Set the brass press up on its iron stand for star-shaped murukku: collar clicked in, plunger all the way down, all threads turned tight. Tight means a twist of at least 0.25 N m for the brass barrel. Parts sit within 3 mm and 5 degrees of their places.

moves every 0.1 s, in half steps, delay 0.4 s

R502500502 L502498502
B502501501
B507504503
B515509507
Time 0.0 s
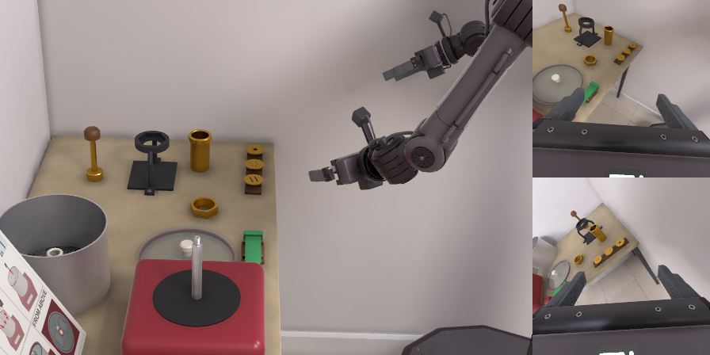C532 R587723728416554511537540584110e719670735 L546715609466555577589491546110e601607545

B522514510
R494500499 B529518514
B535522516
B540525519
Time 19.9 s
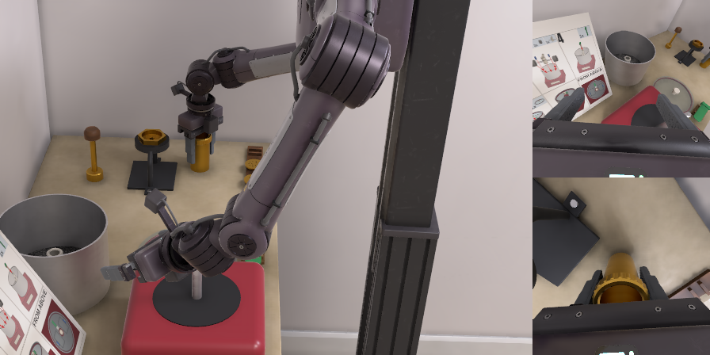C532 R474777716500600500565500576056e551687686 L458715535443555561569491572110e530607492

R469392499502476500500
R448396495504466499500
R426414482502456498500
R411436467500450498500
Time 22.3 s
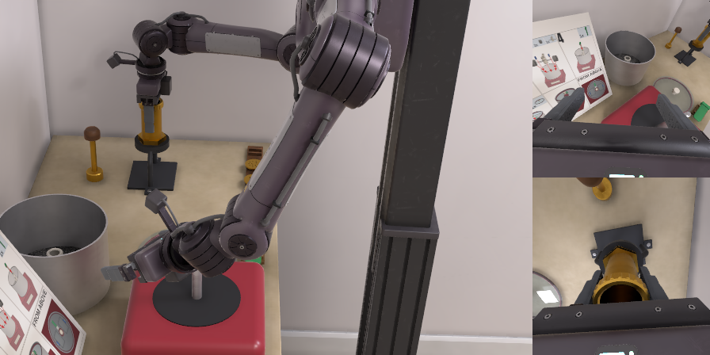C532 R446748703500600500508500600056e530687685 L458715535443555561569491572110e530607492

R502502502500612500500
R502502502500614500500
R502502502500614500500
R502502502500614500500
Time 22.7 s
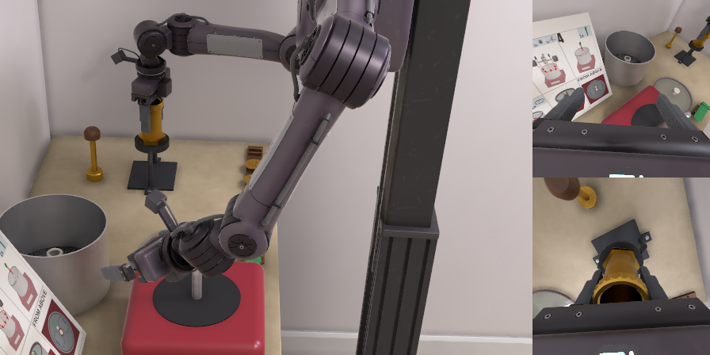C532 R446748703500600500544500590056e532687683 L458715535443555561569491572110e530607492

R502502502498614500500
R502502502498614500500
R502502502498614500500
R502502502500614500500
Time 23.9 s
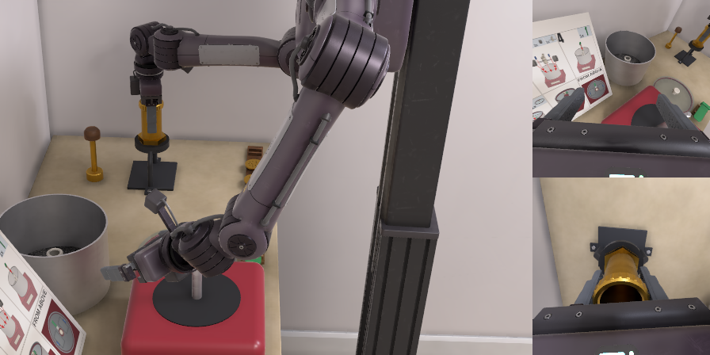C532 R445749703500600500507500400055e529687679 L458716535443555561569491572110e530607492

R505504503500614500500e470490479
R505504503500610500500e487496486
R505502503500588500500e497502494
R504504501500562500512e499502494
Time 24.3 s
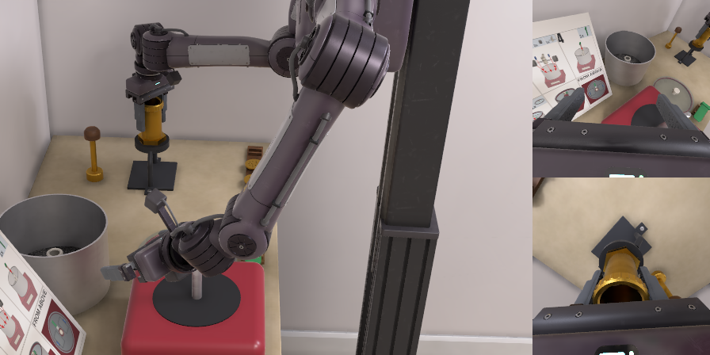C532 R445749703500600500427500431055e524686677 L458715535443555561569491572110e530607492

R504504501500534500500
hold
hold
hold
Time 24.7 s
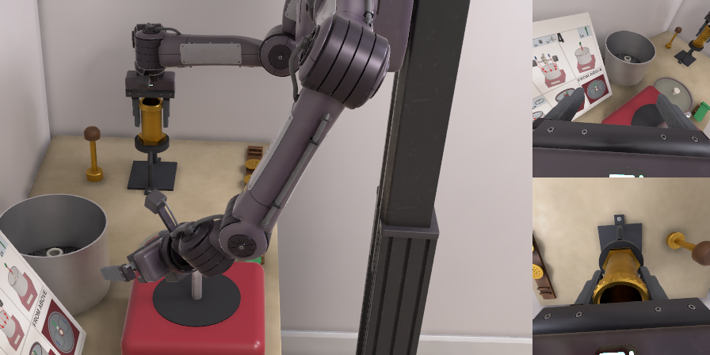C532 R446749704500600500400500504055e520685675 L458716535443555561569491572110e530607492

hold
R500498502500494502500
R500498502500476502500
R500500502500452500500
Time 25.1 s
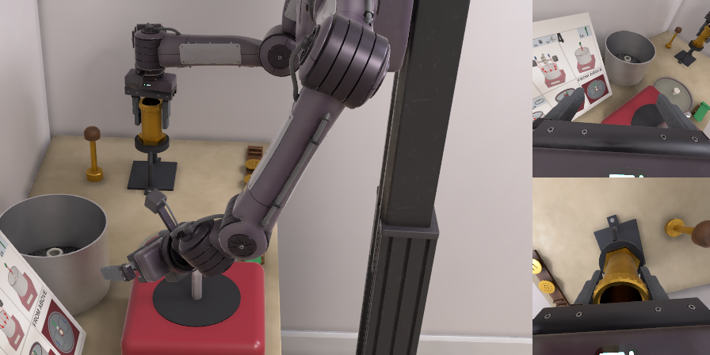C532 R446749704500600500402500519064e520685675 L458716535443555561569491572110e530607492

R501500504500424500500
R500498502498402500500
R502498502498394500500
R502500500500392500500
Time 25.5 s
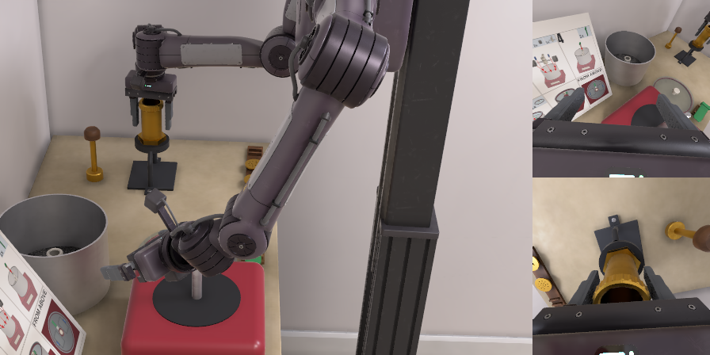C532 R446749704500600500401500511067e521685675 L458715535443555561569491572110e530607492

R502500500500392500500
R500498500500392500500
R500498500500392500500
R502500500498392500500
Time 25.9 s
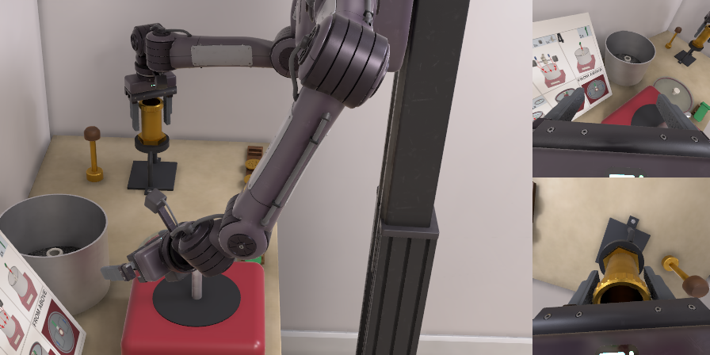C532 R446749704500600500417500445067e527686678 L458715535443555561569491572110e530607492

R504500501498392500500
R504500501500394500500
R502500502500392500500
R502500502500392500500
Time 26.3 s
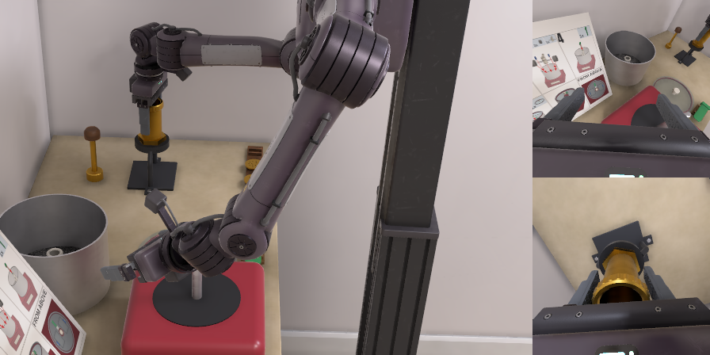C532 R446749703500600500485500401067e531687680 L458715535443555561569491572110e530607492

R502498502500392500500
R502498502498392500500
R500500502498392500500
R502500502498392500500
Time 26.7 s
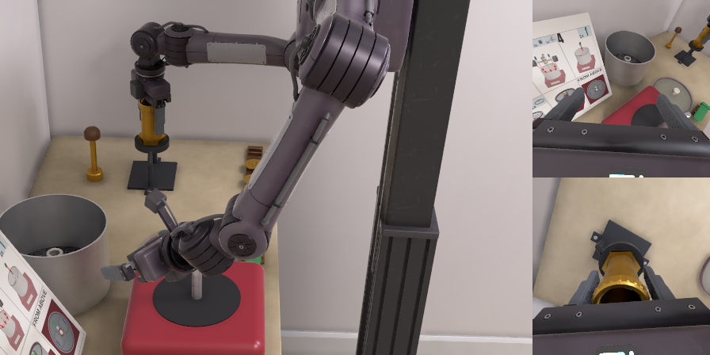C532 R446749703501600500564500423067e533687681 L458715535443555561569491572110e530607492

R502498502500394500500
R502500500500394500500
R502500502498392500500
R502498502498392500500e484496513
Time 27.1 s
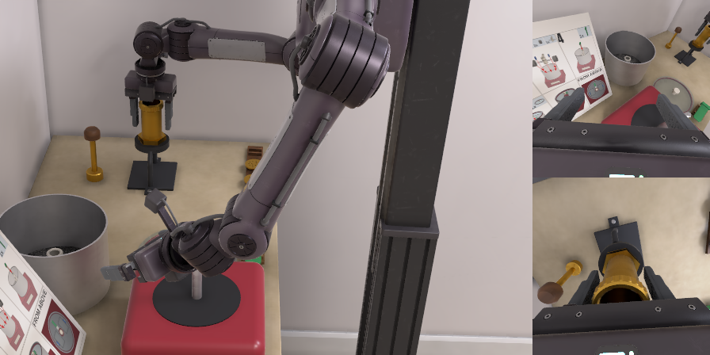C532 R446749703500600500600500496067e533687683 L458715535443555561569491572110e530607492

R502500500500392500500
R502498502500396500500
R502498502498416500500
R502500502498440500476
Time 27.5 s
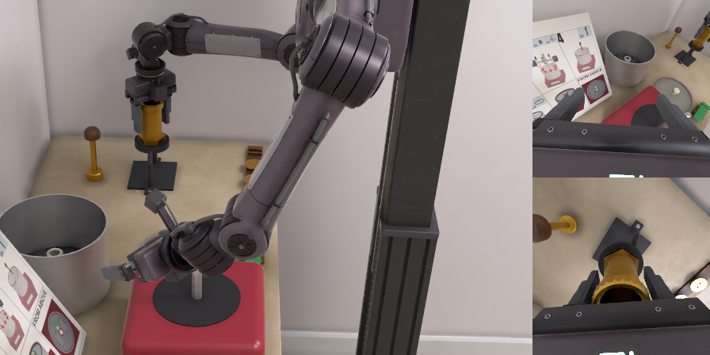C532 R446749703500600500570500571067e530687686 L458715535443555561569491572110e530607492

R502500502500468500500
hold
hold
hold
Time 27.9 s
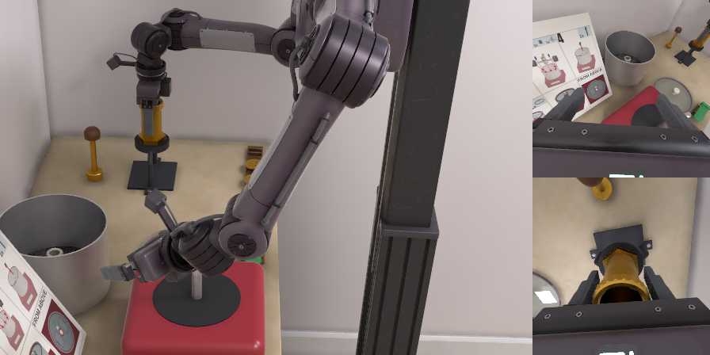C532 R446749703500600500501500600067e527685690 L458715535443555561569491572110e530607492

hold
hold
hold
R502498500500524500500
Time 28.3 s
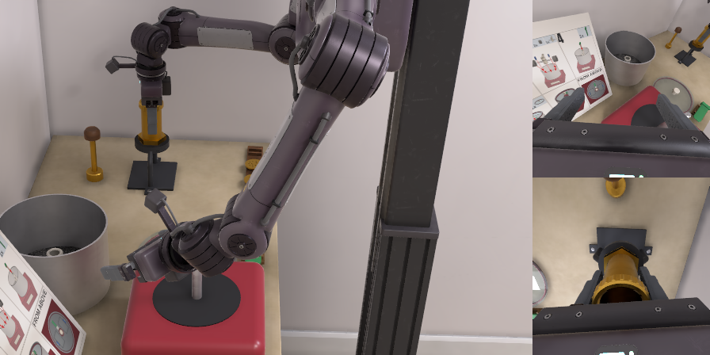C532 R446749703500600500487500599055e526685692 L458715535443555561569491572110e530607492

R502498500500552500500
R500500500498580500500
R500500502498604500500
R502500502500612500500
R502500502500612500500
R502500502500612500500
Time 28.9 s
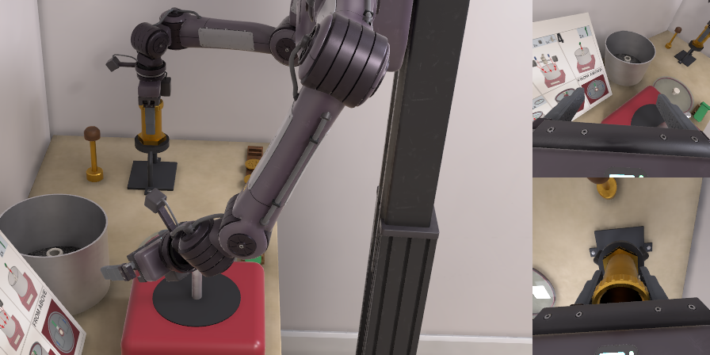C532 R446749703500600500506500600055e527685690 L458715535443555561569491572110e530607492

R502500502500612502500
R502500502500614502500
R503500504500612500500
R502500502500612500500
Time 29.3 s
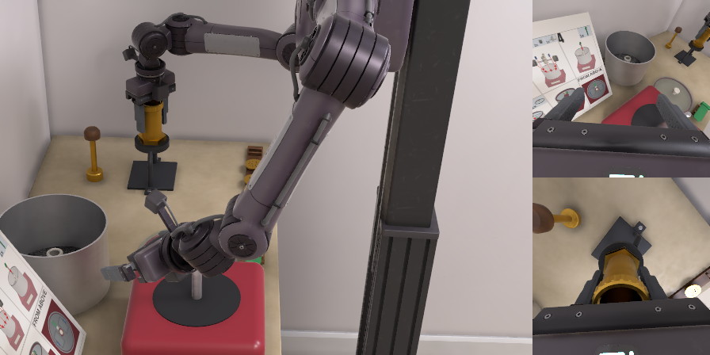C532 R446749703500600500578500563055e530687685 L458716535443555561569491572110e530607492

R502500502500612502500
R502500502500612502500
R502500502500612502500
R502500502500612502500
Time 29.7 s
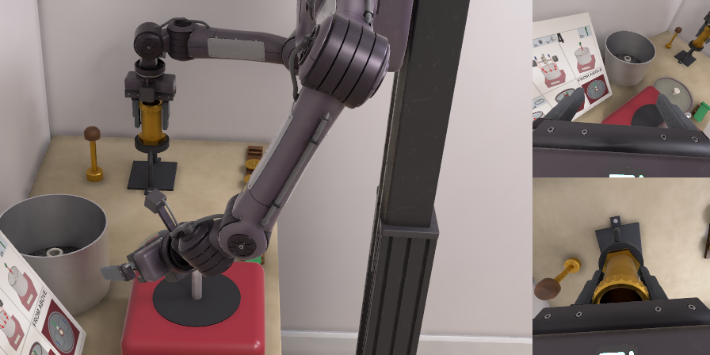C532 R446750703500600500598500481055e533687682 L458715535443555561569491572110e530607492

R503500504500612502500
R503500504500612502500
R503500504500612502500e479498494
R503500504500612502500
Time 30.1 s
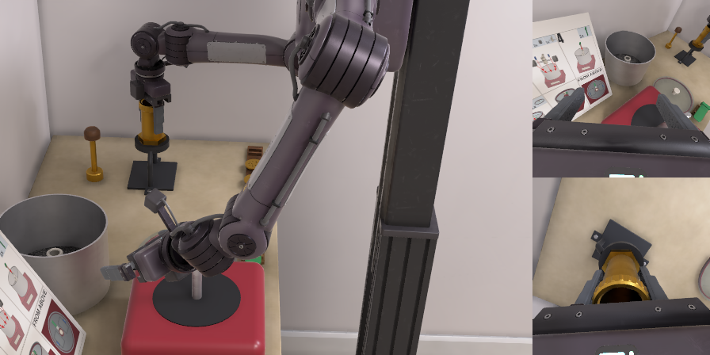C532 R446750703501600500549500413055e533687681 L457715535443555561569491572110e530607492

R502500502500612500500
R504500501500612500500
R504500501500612500500
R503500504500614500500
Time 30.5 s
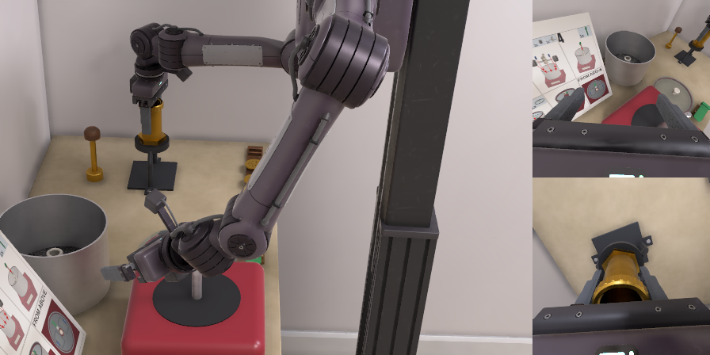C532 R446750703500600500465500406055e531687679 L458716535443555561569491572110e530607492

R503500504502612500500
R504500501502612500500e470490481
R504500501500608500500e486494488
R502500502500588500500e495498497
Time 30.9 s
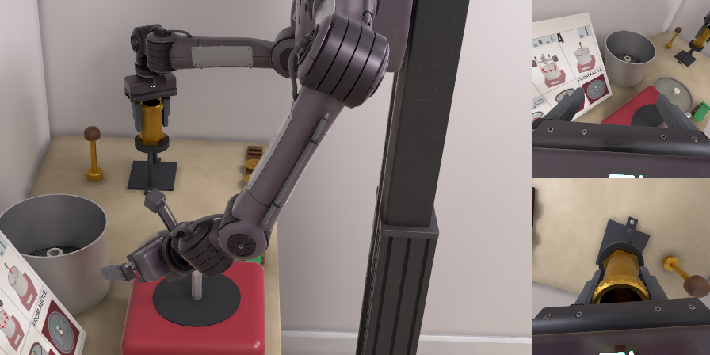C532 R446750703500600500406500466055e525686677 L457715535443555561569491572110e530606492

R502500502500562500512e498500500
R502500502500534502500
hold
hold
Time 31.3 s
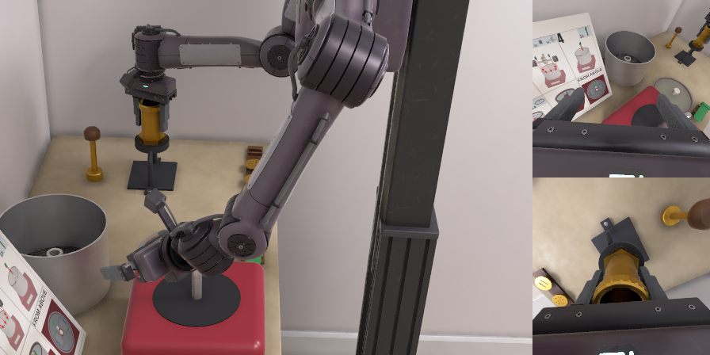C532 R446750703500600500413500550055e520684674 L457715535443555561569491572110e530606492

R502498502500494500500
R502498502500476500500
R502498502500452500500
R502498502500424500500
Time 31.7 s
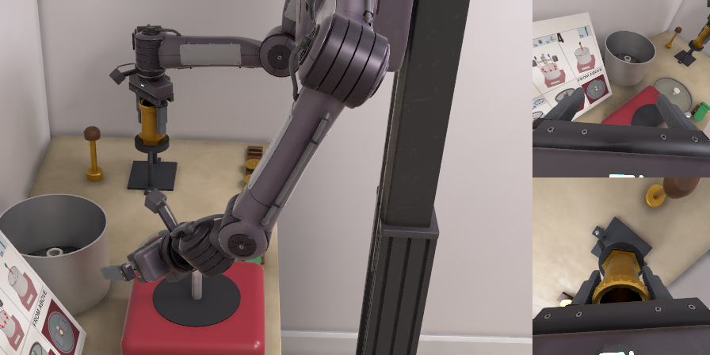C532 R446750703500600500432500573067e520684674 L458716535443555561569491572110e530607492

R500498502498402500500
R502500502498394500500
R502500502500392500500
R502500502500392500500
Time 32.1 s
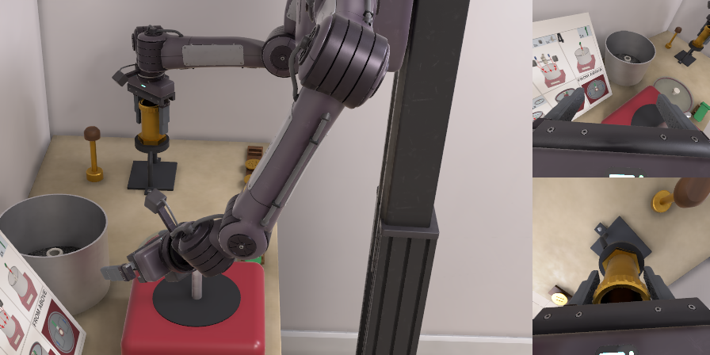C532 R446750703500600500419500559067e522685676 L458715535443555561569491572110e530607492

R502498502498394500500
R500498502498394500500
R500500502500392500500
R500500502500392502500
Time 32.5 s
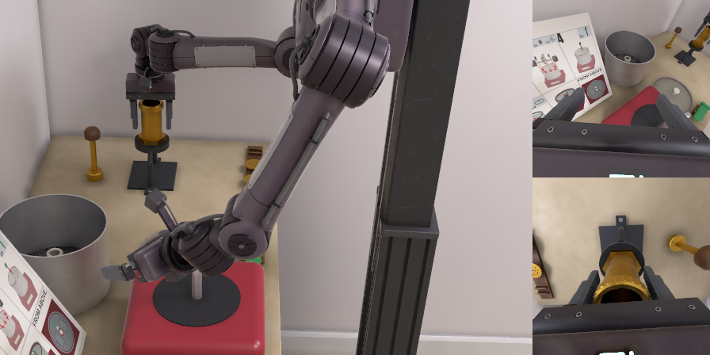C532 R446750703501600500401501484067e528687679 L458715535443555561569491572110e530607492

R502500502498394500500
R502498500498394500500
R502498502500392500500
R502500502500392500500
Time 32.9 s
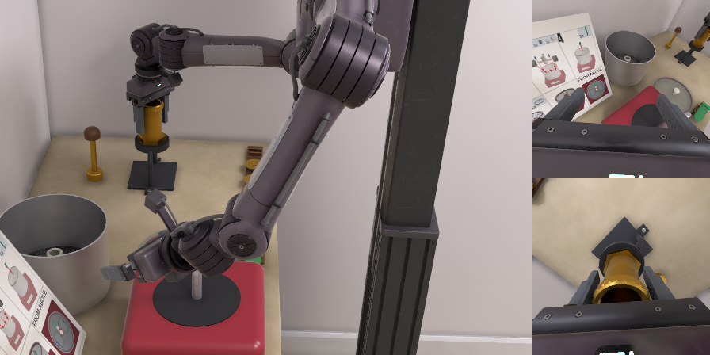C532 R446750703501600500446501416067e532687680 L458715535443555561569491572110e530607492

R502500502500394500500
R500498502498392500500
R500498502498392500500
R502500500500392500500
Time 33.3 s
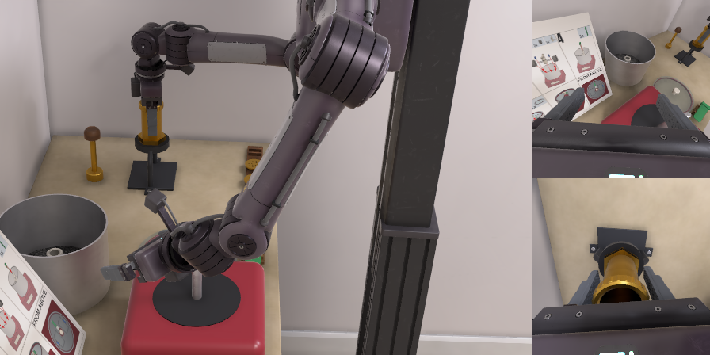C532 R446750703500600500526500403067e534687681 L458715535443555561569491572110e530607492

R504500499500394500500
R502500502500394500500
R500498502498396500500
R502500502498416500500
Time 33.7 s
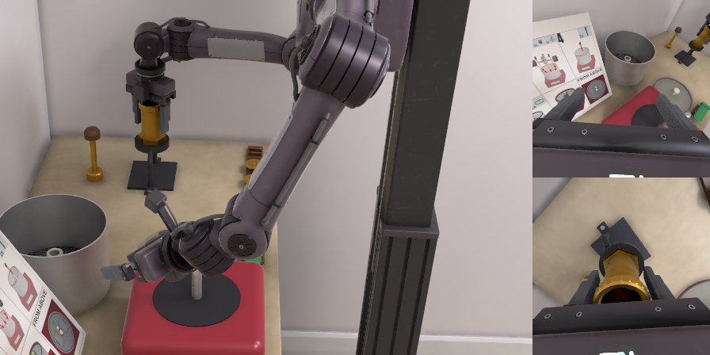C532 R446750703500600500589500454067e532687683 L458715535443555561569491572110e530607492

R502500502500440500476
R502500502500468500500
R502498502
hold
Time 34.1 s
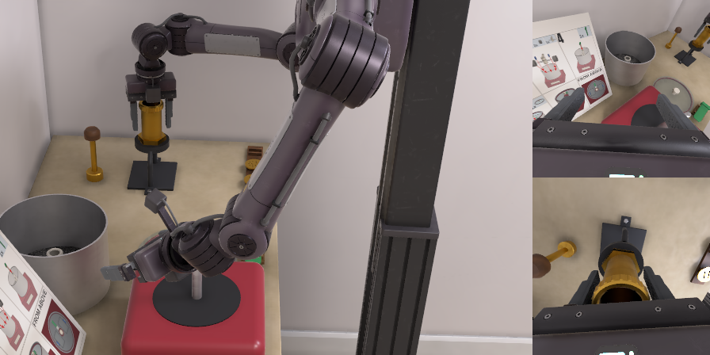C532 R446750703500600500594500534067e529686687 L458715535443555561569491572110e530607492

hold
hold
hold
hold
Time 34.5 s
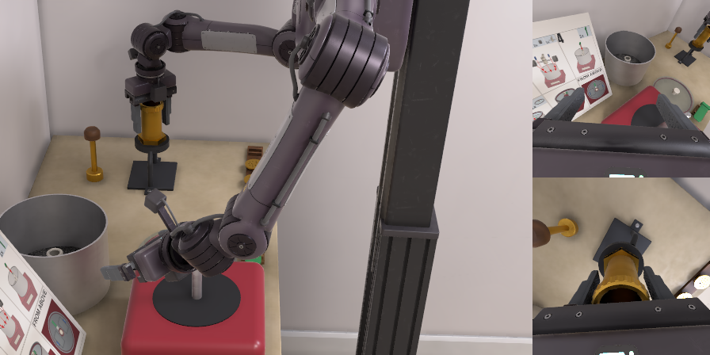C532 R446750703500600500580500559067e528686689 L458715535443555561569491572110e530607492

R502500502500524500500
R502500502500550500500
R502500502500576500500
R502500502500598500500
R502500502500608500500
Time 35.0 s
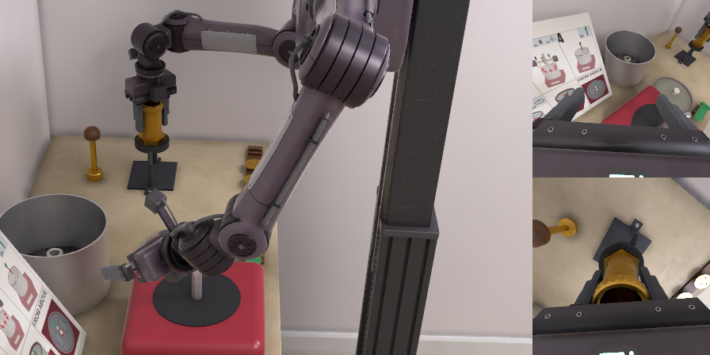C532 R446750703500600500581500559055e528686689 L458715535443555561569491572110e530607492

R502500502500608500500
R502500502498608500500
R502500502498608502500
R502500502500608500500
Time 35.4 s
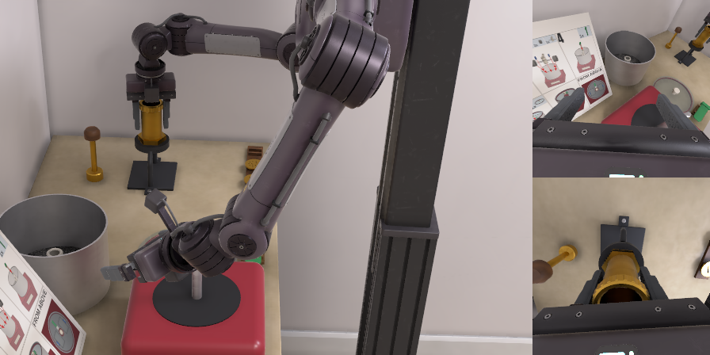C532 R446750703500600500600500507055e531687686 L458715535443555561569491572110e530607492

R502500502500608500500
R502500502500608502500
R502500502500608502500
R502500502500608500500
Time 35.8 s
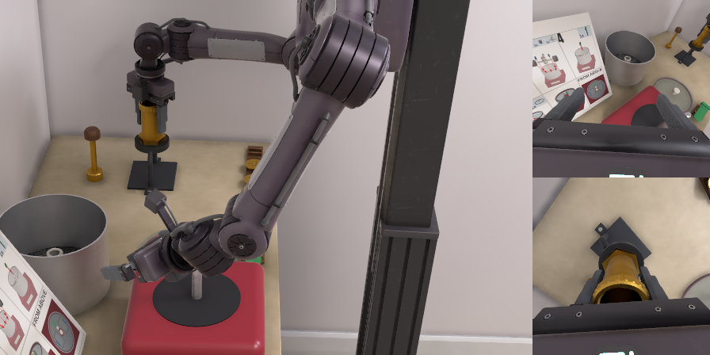C532 R446750703500600500572500430055e533687682 L458716535443555561569491572110e530607492

R502500502500608500500
R502500502500606500500
R502500502500608502500
R502500502500608502500
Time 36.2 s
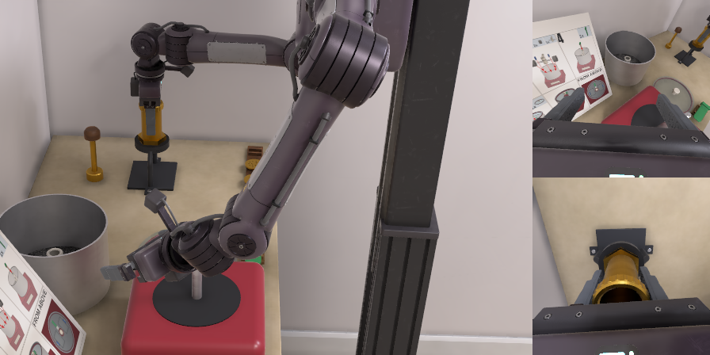C532 R446750703500600500496500400055e533687681 L457715535443555561569491572110e530607492

R504500501500608500500
R504500501500608500500
R502500502500608500500
R502500502500608502500e462492482
